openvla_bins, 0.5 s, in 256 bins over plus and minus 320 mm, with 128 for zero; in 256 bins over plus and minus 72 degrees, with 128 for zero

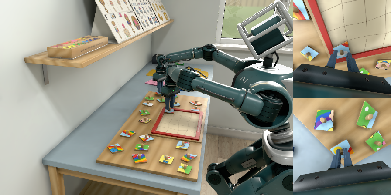R 89 -49 1668, -2 93 36, -63 27 -73, 10. L 128 50 1408, -2 92 38, -69 26 -68, 30. Base. Camera 1409, 2 -93 -38

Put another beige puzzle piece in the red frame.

128 123 108 128 153 137 0 119 125 113 128 118 124 69 128 128 128
